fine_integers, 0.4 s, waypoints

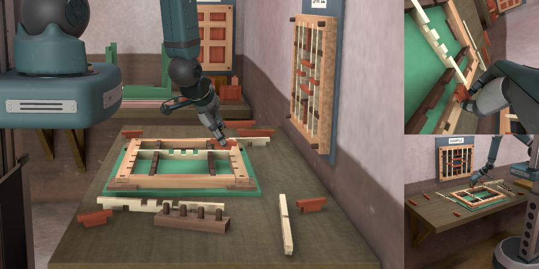R 363 399 79, 46 -2 -89, 9 100 2, 1, tips 16 36 124, 16 58 125, 6 45 62. Base. Camera 312 -989 413, 0 97 -22, 100 0 1
36331,39879,7937,1265,26580,-42,52,1551,3600,12375,1592,5804,12528,650,4500,6244,0,0,0

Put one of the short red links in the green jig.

35810,40980,7270,1271,26656,30,40,1655,4687,12009,1782,4622,12122,647,4499,6229,33,0,4
